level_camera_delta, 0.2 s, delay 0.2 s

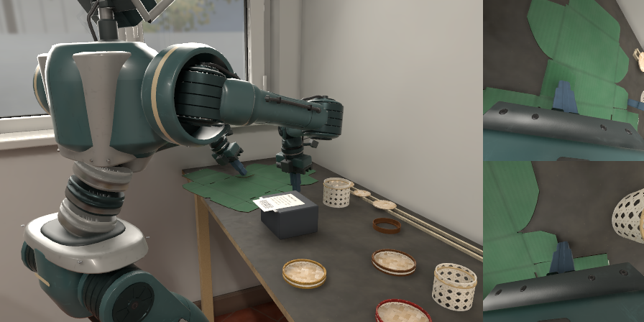R 169 436 1132, 12 99 11, 69 0 -73, 0. L -5 431 1310, 58 80 18, 66 -33 -67, 0. Base. Camera 454, -1 29 96, 100 2 0

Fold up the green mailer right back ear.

R495487506501499501501 L501512497498501501501 B500500500
